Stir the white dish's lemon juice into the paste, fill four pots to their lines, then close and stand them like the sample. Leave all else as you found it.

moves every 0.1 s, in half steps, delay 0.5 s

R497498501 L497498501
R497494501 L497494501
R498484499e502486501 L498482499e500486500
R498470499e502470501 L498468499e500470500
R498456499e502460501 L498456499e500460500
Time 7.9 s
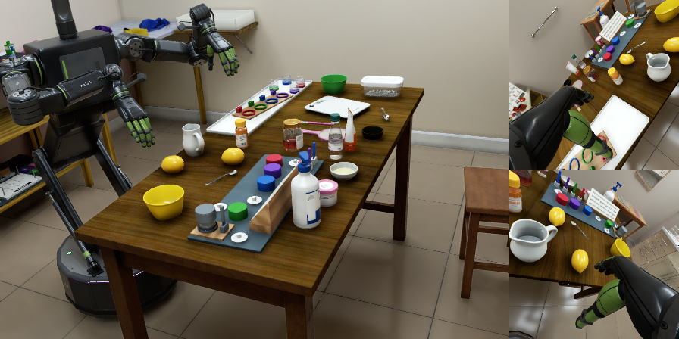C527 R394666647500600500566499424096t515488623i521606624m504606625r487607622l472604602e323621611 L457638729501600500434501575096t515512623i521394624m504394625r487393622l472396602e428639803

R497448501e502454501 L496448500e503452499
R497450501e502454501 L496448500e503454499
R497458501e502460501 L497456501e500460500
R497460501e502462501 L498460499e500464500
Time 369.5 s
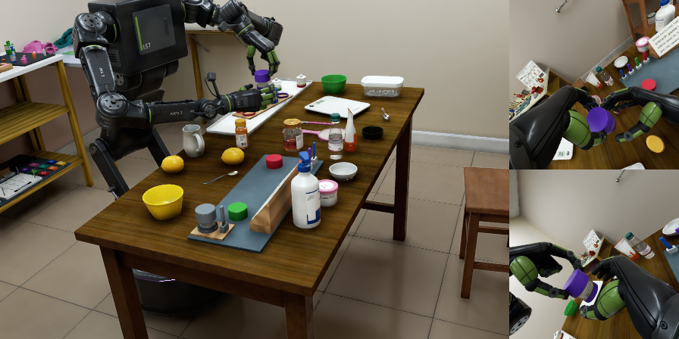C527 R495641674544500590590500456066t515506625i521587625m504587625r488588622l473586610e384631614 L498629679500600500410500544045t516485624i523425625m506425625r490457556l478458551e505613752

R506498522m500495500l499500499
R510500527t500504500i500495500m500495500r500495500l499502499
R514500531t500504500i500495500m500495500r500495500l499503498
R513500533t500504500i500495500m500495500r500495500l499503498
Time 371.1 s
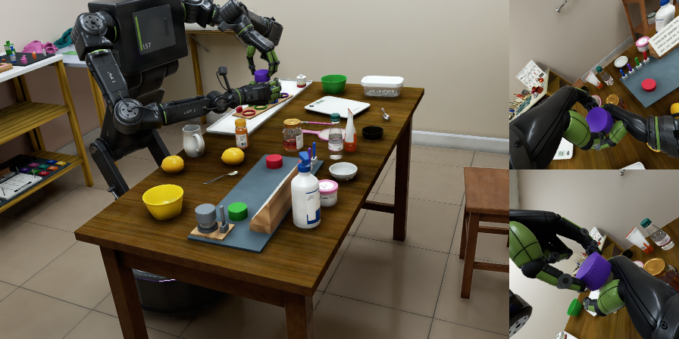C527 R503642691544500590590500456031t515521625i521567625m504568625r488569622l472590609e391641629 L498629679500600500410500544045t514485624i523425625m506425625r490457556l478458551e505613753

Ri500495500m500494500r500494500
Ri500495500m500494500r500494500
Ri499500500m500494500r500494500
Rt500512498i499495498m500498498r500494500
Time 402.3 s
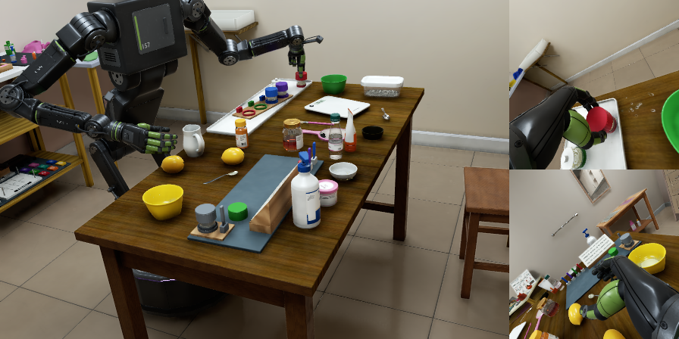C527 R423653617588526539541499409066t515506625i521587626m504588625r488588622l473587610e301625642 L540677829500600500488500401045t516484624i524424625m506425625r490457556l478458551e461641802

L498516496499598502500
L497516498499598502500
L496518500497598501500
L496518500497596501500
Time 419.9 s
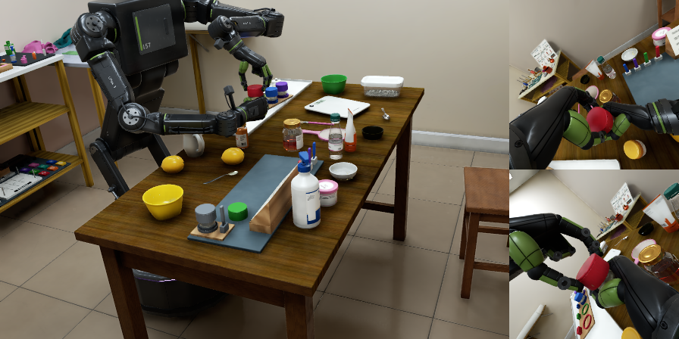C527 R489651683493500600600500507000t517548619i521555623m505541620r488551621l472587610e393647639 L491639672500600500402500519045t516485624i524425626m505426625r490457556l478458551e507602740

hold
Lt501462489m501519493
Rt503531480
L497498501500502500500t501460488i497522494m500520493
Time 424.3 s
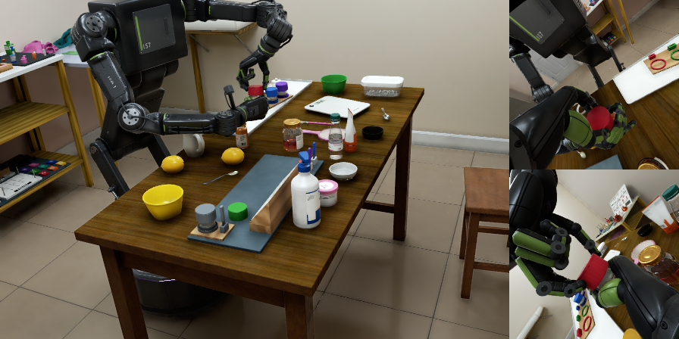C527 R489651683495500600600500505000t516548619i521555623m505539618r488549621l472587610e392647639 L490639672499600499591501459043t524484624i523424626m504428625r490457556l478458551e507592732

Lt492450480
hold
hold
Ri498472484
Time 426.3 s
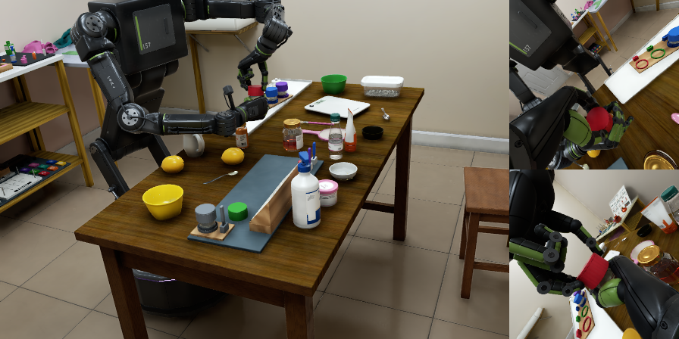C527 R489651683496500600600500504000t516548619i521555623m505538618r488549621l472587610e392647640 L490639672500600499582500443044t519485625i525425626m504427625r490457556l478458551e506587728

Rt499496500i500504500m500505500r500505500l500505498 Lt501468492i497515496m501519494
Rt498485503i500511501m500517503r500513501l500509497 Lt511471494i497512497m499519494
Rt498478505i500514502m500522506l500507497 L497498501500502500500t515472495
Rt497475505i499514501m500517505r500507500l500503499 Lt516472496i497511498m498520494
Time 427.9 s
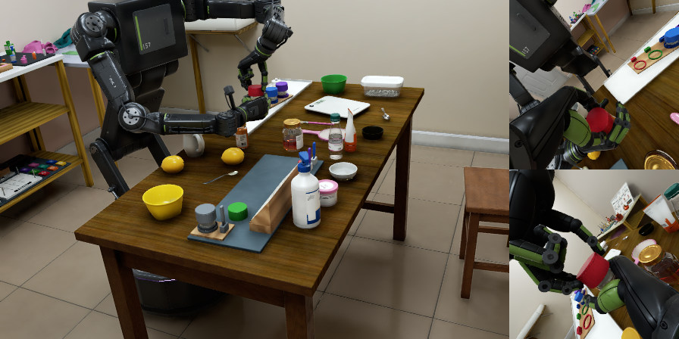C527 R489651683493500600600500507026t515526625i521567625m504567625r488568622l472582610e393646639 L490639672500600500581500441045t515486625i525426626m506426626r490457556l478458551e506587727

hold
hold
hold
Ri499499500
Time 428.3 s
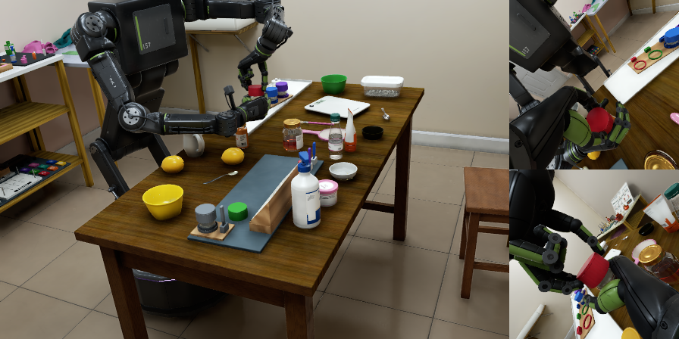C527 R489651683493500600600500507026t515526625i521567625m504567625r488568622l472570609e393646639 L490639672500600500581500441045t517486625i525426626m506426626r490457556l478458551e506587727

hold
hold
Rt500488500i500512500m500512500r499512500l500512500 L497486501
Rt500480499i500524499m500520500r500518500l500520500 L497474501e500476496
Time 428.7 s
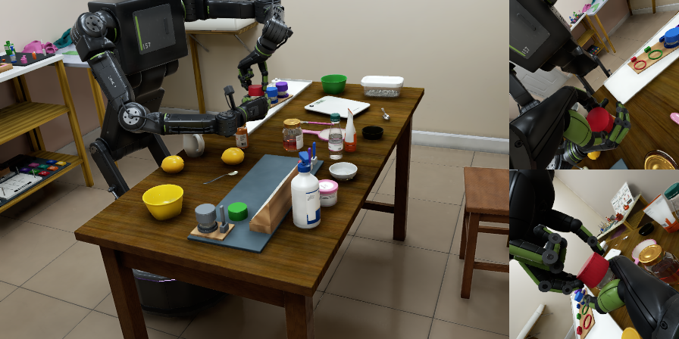C527 R489651683493500600600500507026t515526625i521567625m504567625r488568622l472570609e393646639 L490639672499600500581500441045t518486625i525426626m506427626r490457556l478458551e506587727

Rt500482500i500525499r500517500 L493464505500496500500e502466504
Ri501512499 L481460512500492500500e505472515
Ri501500500m500503500 L462466526500482500500e512482535
R498500499i500495501 L445480542501470498500e518494557
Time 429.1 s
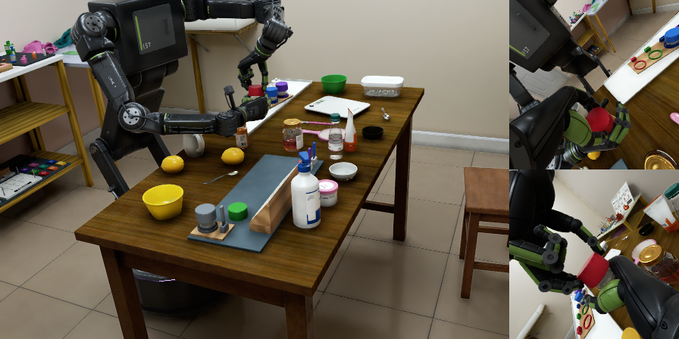C527 R489651683493500600600500507027t515526625i520567625m504568625r488568622l472570609e393646639 L490639672499600500581500441045t518486625i525426626m506427626r490457556l478458551e506587727

R499496490 L429494558500458500500e521506579
R499496478i500498500 L418508570500450500500e520518597
R500498461 L421520581500446500500e516520609
R501496447e507494488 L429528586500446500500e505518619
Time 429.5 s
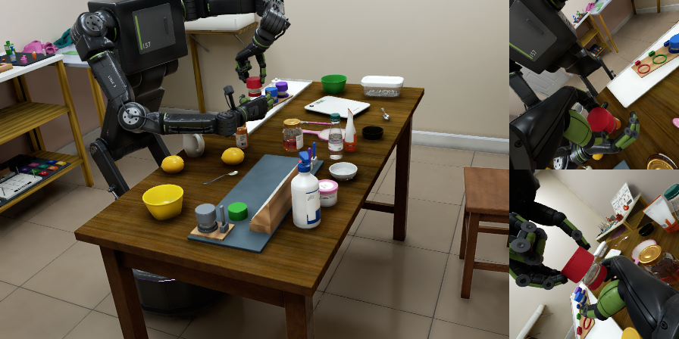C527 R489651683493500600600500507068t515506625i521592625m504587625r488587622l472589609e393646639 L488632674500600500583500445045t520486625i525426626m506427626r490457556l478458551e506581729

R501486443498504499500e503482479 L444536592501444503500e494516630
R495478444498510499500e487484471 L460542597501444503500
R483464446496522500500 L478544603499444502500
R465452452493534500500 L493546604500444500500
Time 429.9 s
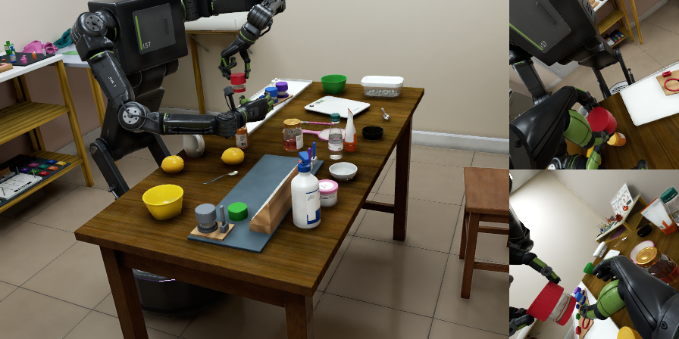C527 R489651679493500600600500507066t515506625i521587625m504587625r488587622l472588609e393646639 L473632687501600500596499474045t520486625i525426626m506427626r490457556l478458551e510582745

R440450452492544502500 L508546602500446500500
R418460446491550504500 L524548597502446501500
R403478437491552504500 L541552593502446501500
R396490433492550502500e341466468 L549552586500448500500
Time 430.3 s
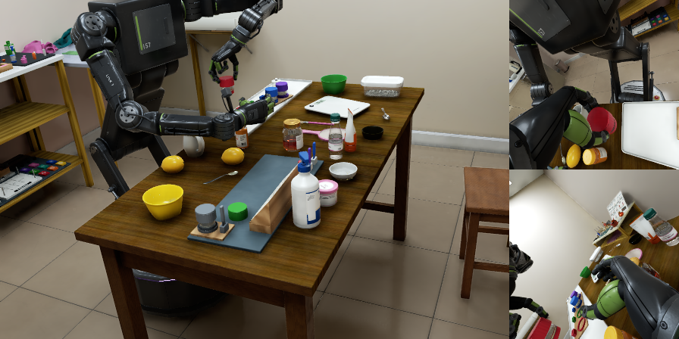C527 R489648667499502600600500501066t515506625i521587625m504587625r488587622l472588609e393643634 L463640707500600500599500515045t520486625i525426626m506427626r490457556l478458551e509585773

R391498430492550502500e343446472 L552556578501450498500
R394500432493546505500e357426475 L546554568501456498500
R409502442494538503500e386422480 L533546547503470499500
R428502453496530502500e416446502 L521534528501484498500
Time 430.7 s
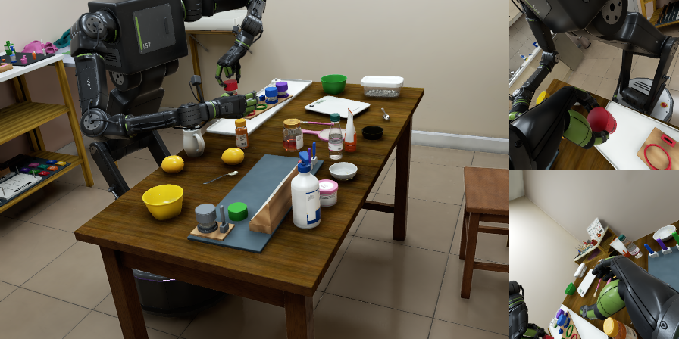C527 R479640657528509596596501472066t515506625i521587625m504587625r488587622l472588609e367645625 L465650726500600500587500549045t520486625i525426626m506427626r490457556l478458551e493586807

R438504459498526503500e426484536 L513530517500490500500
R430510453497528505500e421500561 L508526509500492500500
R416526445497534505500e416498576 L502524504
R411538442497534505500e422494579 L500516500
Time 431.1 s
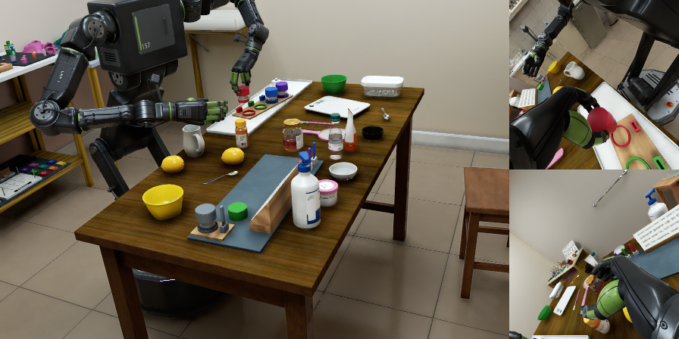C527 R458640642560516578579500439066t515506625i521587625m504587625r488587622l472588609e334634618 L476662743500600499564501577045t520486625i525426626m506427626r490457556l478458551e475581823

R416548445496532507500e438494575 L500506500
R433548452497528505500
R454538464498522503500
R472526477499514502500
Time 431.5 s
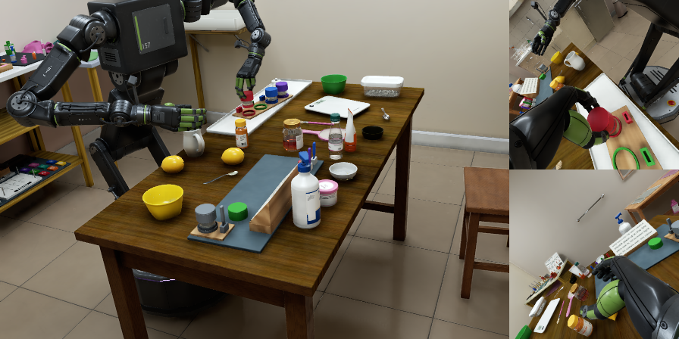C527 R441642630577521561562500422066t515506625i521587625m504587625r488587622l472588609e316627624 L480670748500600499556501583045t520486625i525426626m506427626r490457556l478458551e473580824

R488512489
R497506494
R499502497
hold
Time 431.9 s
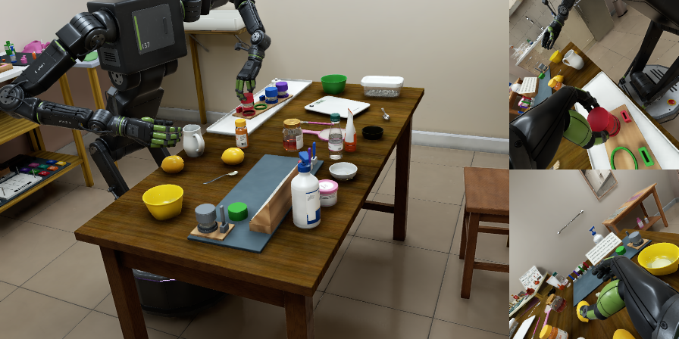C527 R425650620587525543544499410066t515506625i521587625m504587625r488587622l472588609e302625639 L479671748500600499556500583045t520486625i525426626m506427626r490457556l478458551e475581823

hold
hold
hold
R501500498
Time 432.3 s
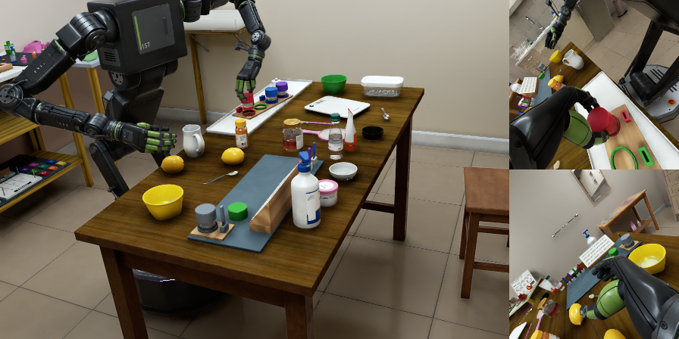C527 R423653617589525539541499409066t515506625i521587625m504587625r488587622l472588609e300625642 L479671748500600500556500583045t520486625i525426626m506427626r490457556l478458551e475581823

R502502497 L502500497
R504502498
hold
R501500498 L501498498
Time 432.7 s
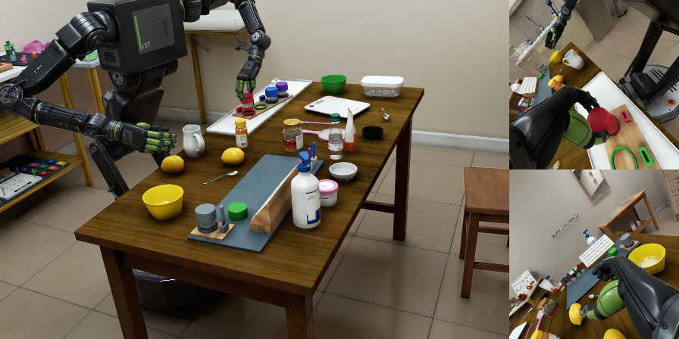C527 R423653617589525539540499409066t515506625i521587625m504587625r488587622l472588609e300625642 L479671748500600500556500583045t520486625i525426626m506427626r490457556l478458551e475581823

hold
hold
hold
hold
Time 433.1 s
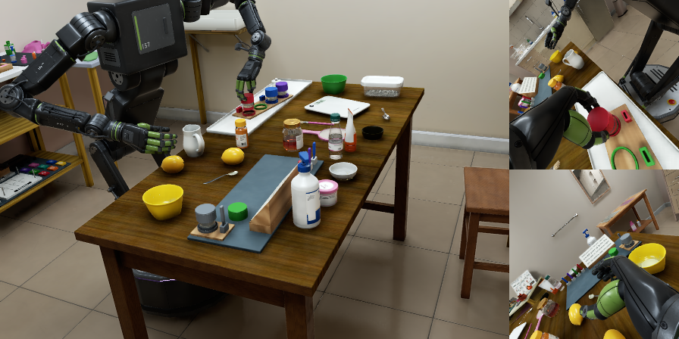C527 R423653617589525539540499409066t515506625i521587625m504587625r488587622l472588609e301625642 L480671748500600500556500583045t520486625i525426626m506427626r490457556l478458551e475581823

hold
L501502498
L498506499
L498508499
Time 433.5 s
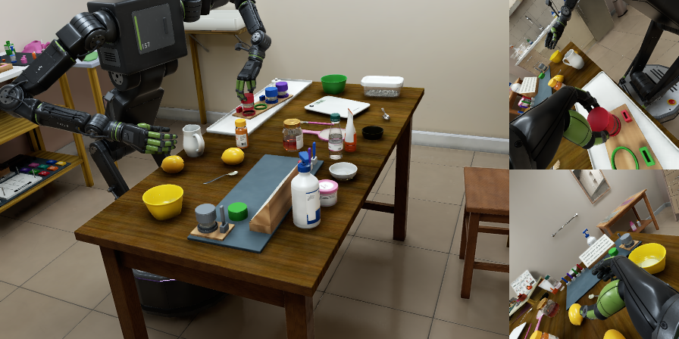C527 R423653617589525539540499409066t515506625i521587625m504587625r488587622l472588609e301625642 L480671748500600500556500583045t520486625i525426626m506427626r490457556l478458551e475581823

L500510500
L501510498
L500510496
L501508494
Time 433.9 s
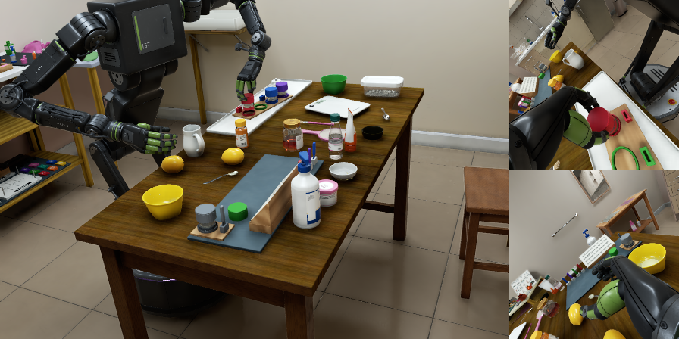C527 R423653617589525539540499409066t515506625i521587625m504587625r488587622l472588609e301625642 L480672747500600499556500583045t520486625i525426626m506427626r490457556l478458551e475581823

L500508496
L499510497
L501510498
L500510500
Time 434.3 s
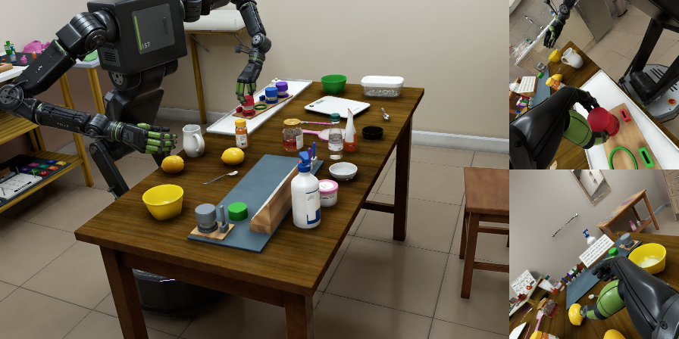C527 R423653617589525539540499409066t515506625i521587625m504587625r488587622l472588609e301625642 L480674747500600500556500583045t520486625i525426626m506427626r490457556l478458551e477581822

L498498499
L497496501
hold
hold
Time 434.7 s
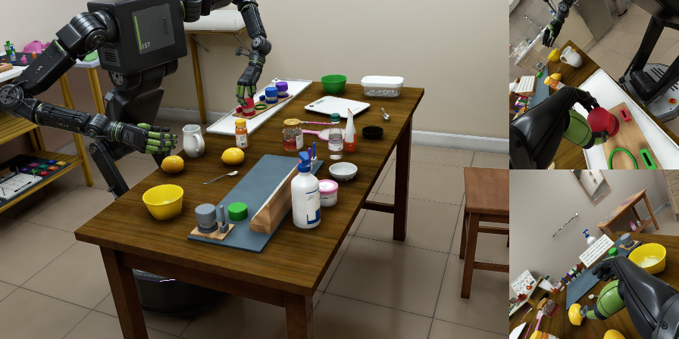C527 R423653617589525539540499409066t515506625i521587625m504587625r488587622l472588609e301625642 L480677747500600499556500583045t520487625i525426626m506427626r490457556l478458551e478582821

hold
hold
Lt500480497i499508498m499509497
Lt500495500i500502500m500502500
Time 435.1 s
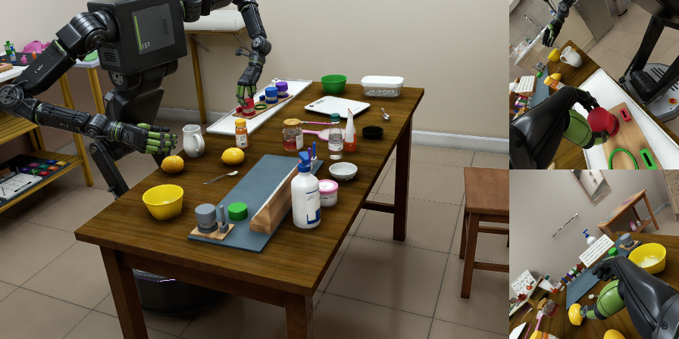C527 R423653617589525539540499409066t515506625i521587625m504587625r488587622l472588609e301625642 L480677747500600499556500583045t520487625i525426626m506428626r490457556l478458551e479582820

Lt500502500i500499500m500499500
Lt500503500i500497500m501497500
Lt500505500i500492500m500491500r500500501l500500501
Lt497508499i499488499m500486499r500502504l501502503
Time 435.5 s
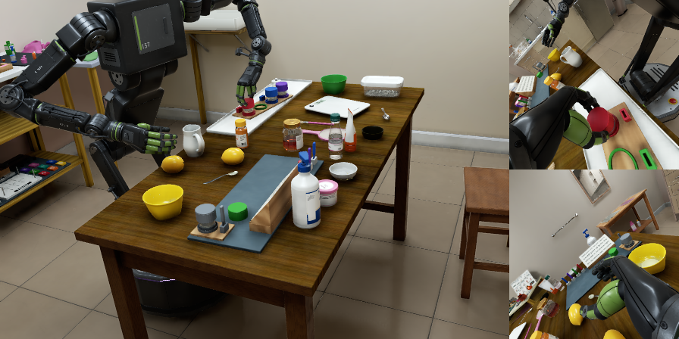C527 R423653617589525539540499409066t515506625i521587625m504587625r488587622l472588609e301625642 L480677747500600499556500583045t520487625i525426626m506428626r490457556l478458551e479582820

Lt496503499i499492499m500490499r500501503l500501503
Lt496499500i499497500m500496500r500502506l501502505
Lt498497500m500501500l500501503
Lt499498500r500500504
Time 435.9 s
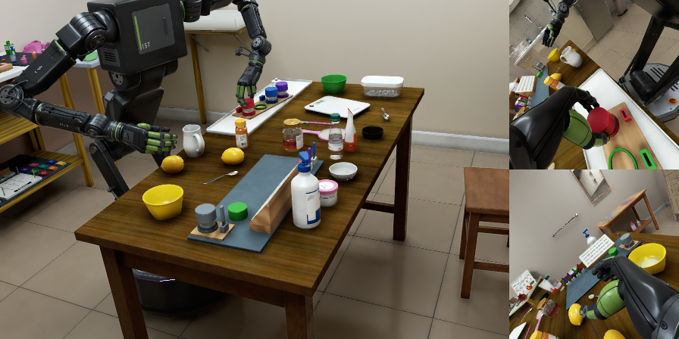C527 R423653617589525539540499409066t515506625i521587625m504587625r488587622l472588609e301625642 L480677747500600500556500583051t520490625i525423626m506425626r490457556l478458551e479582820

Lr500500502l500500502
Lr500500502
Lr500500502
L501496498l501500502
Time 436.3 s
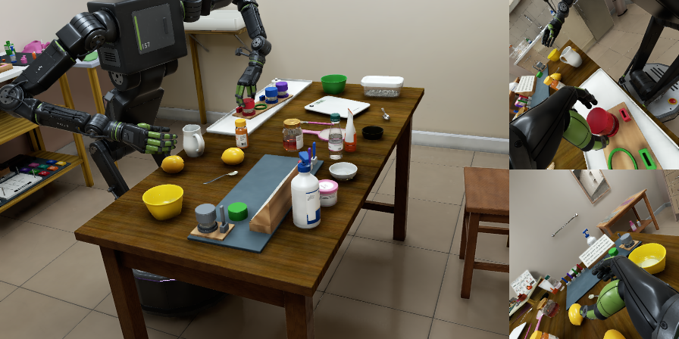C527 R423653617589525539540499409066t515506625i521587625m504587625r488587622l472588609e301625642 L480677747500600500556500583065t516493624i524414625m506413625r490459561l478460556e479582820

L501490498r500500501
L500478500
L500464500
L501454498
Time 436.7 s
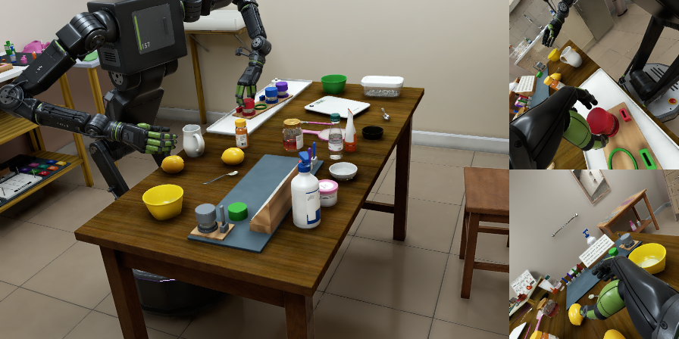C527 R423653617589525539540499409066t515506625i521587625m504587625r488587622l472588609e301625642 L480677747500600500556500583063t516492624i524414626m506415625r490460565l478461558e479582820

L501446498
L501444498
L501452498
L501466498
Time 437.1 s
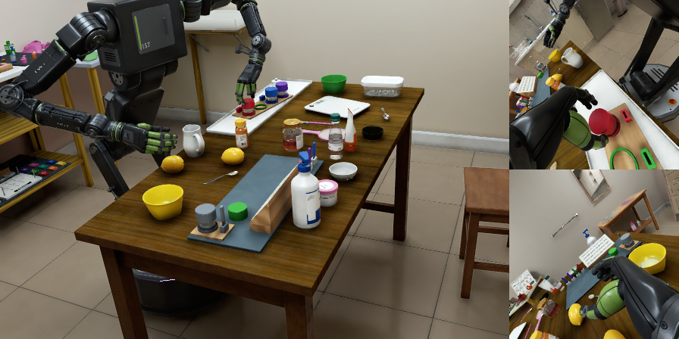C527 R423653617589525539540499409066t515506625i521587625m504587625r488587622l472588609e301625642 L480674747500600500556500583062t516492624i524414626m506415625r490460566l479461560e477582821

L499482497
L501494498
hold
hold
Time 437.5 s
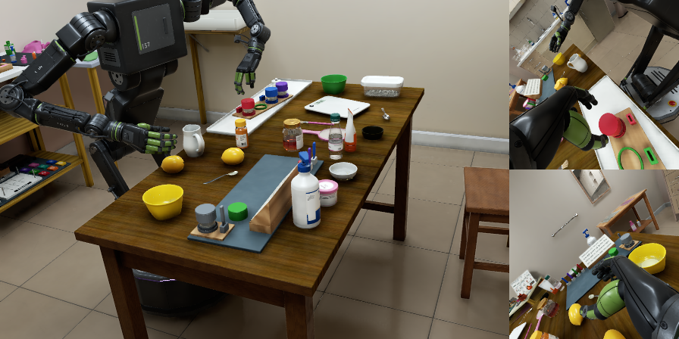C527 R423653617589525539540499409066t515506625i521587625m504587625r488587622l472588609e301625642 L480662747500600500556500583062t516492624i524414626m506415625r490460566l479461560e472579825

B501498499
B504491493
B508479484
B513465474
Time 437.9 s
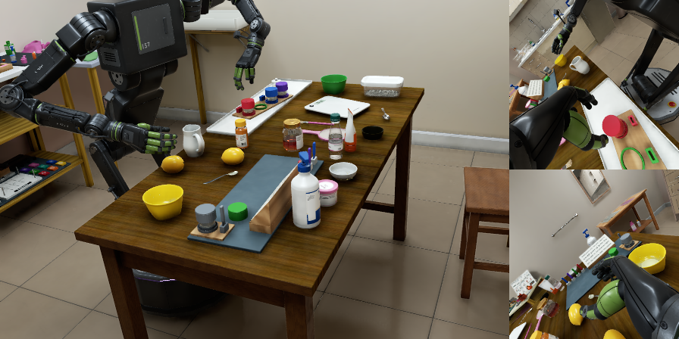C527 R423653617589525539540499409066t515506625i521587625m504587625r488587622l472588609e301625642 L480659747500600500556500583062t516492624i524414626m506415625r490460566l479461560e470578826

B517454466
B520446460
B521443458
B521443458
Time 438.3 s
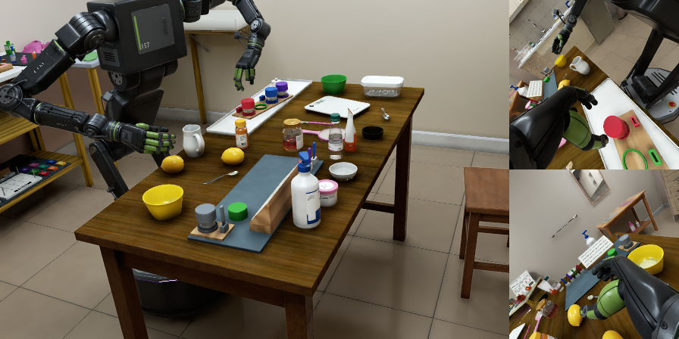C527 R422653616589526538540499408066t515506625i521587625m504587625r488587622l472588609e300625641 L480659746500600499556501583062t516492624i524414626m506415625r490460566l479461560e470578824

B519447461
B517454465
B514464472
B509477482
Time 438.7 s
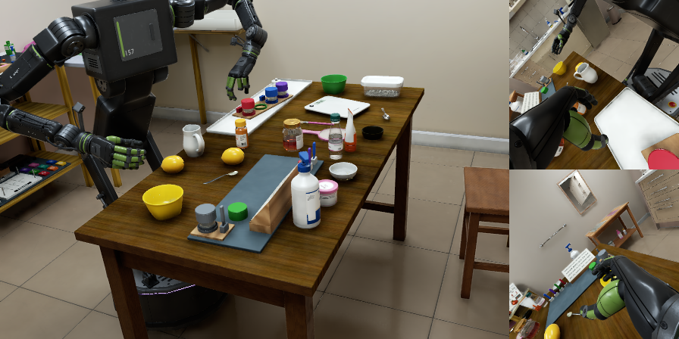C527 R401653591593525528529499404066t515506625i521587625m504587625r488587622l472588609e285624631 L473659713500600500565500576062t516492624i524414626m506415625r490460566l479461560e473578798

B504490492
hold
hold
hold
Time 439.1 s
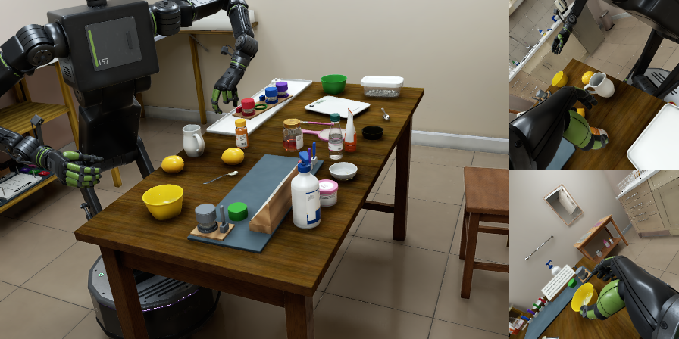C527 R380653570595525519519499402066t515506625i521587625m504587625r488587622l472588609e266625622 L464659684500600500573500569062t516492624i524414626m506415625r490460566l479461560e471578764

hold
hold
hold
hold
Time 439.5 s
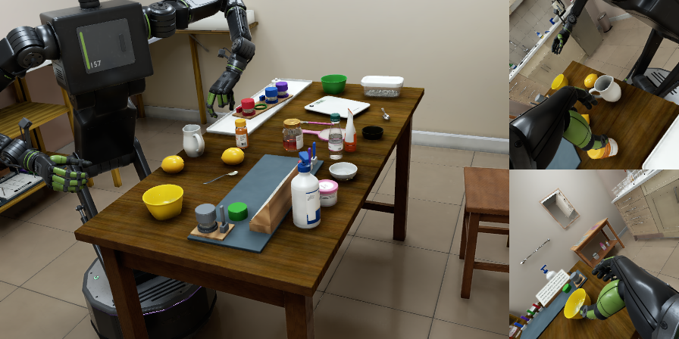C527 R373653565596525515516499401066t515506625i521587625m504587625r488587622l472588609e261626620 L461659676500600500575500566062t516492624i524414626m506415625r490460566l479461560e471578755

hold
L492496482500498500500t499502500i499498500m500498500
L482492459500496500500
L469488434500492500500
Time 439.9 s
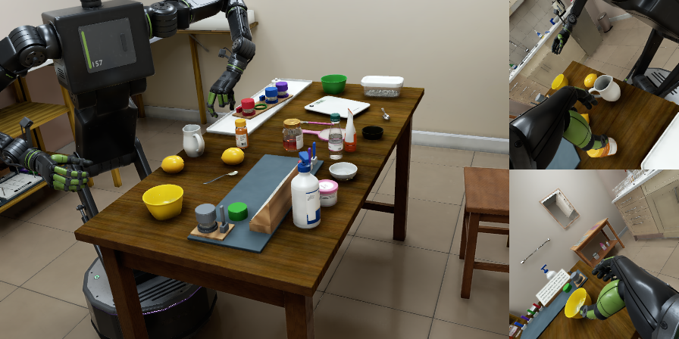C527 R373653565596525515516499401066t515506625i521587625m504587625r488587622l472588609e261625620 L461659676500600500575500566062t516492624i524414626m506415625r490460566l479461560e471578756

L461486415500490500500
L456486401500488500500
L455486393500486500500
L457486390500484500500
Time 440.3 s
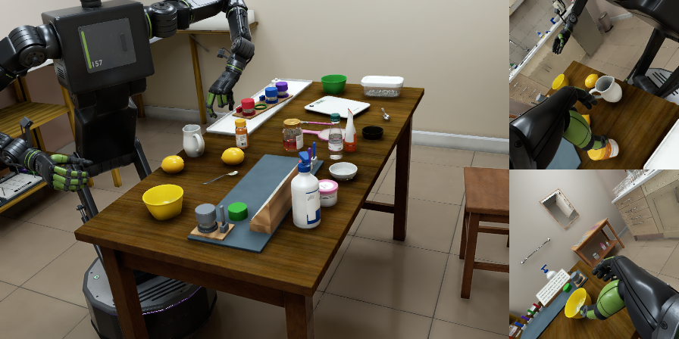C527 R373653565595525515516499401066t515506625i521587625m504587625r488587622l472588609e261625620 L459659674500600500574500567064t515493624i524413626m506414625r490460566l479461560e472579755

L464490387500482500500
L475496384500480500500e540530375
L484500384500478500500e527524377
L494502383498474499500e516520384
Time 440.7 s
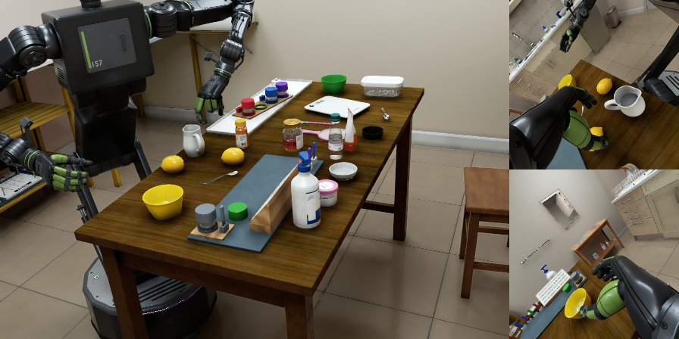C527 R373653565596525515516499401066t515506625i521587625m504587625r488587622l472588609e261625620 L451656655500600500569500572066t515494624i523412626m506413625r490460566l479461560e482583742

L504502385498470499500
L520504389500468500500
L533504392500464500500
L545504394498460499500
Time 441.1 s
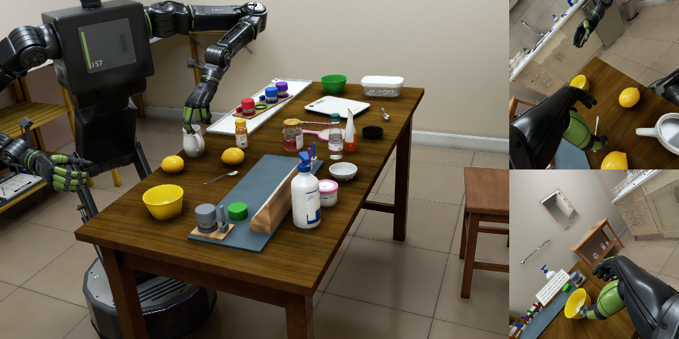C527 R373653565595525515516499401066t515506625i521587625m504587625r488587622l472588609e261625620 L444655631500600500559500581066t515494624i523412626m506413625r490460566l479461560e493591717

L554504395499458497500e487510427
L558504395501458498500e483506425
L560504396501458498500e479504425
L560506396498458499500e472506424
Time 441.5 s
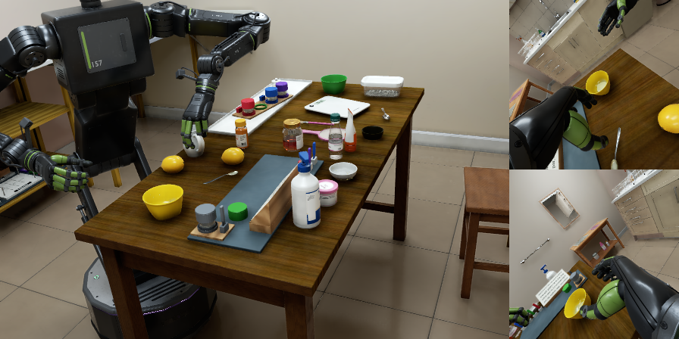C527 R373653565595525515516499401066t515506625i521587625m504587625r488587622l472588609e261625620 L445655609500600500543500590066t515494624i523412626m506413625r490460566l479461560e495595694

L559508398498458499500
L557516410501458498500
L552528422501458498500
L545544443499464497500
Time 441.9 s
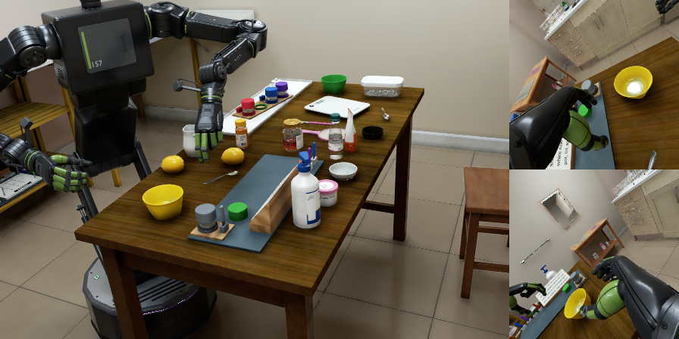C527 R373653565595525515516499401066t515506625i521587625m504587625r488587622l472588609e261625620 L455656585500600500515500599066t515494624i523412626m506413625r490460566l479461560e492598677

L534558464499474497500
L522562485498484499500
L513558498498492499500
L509544505
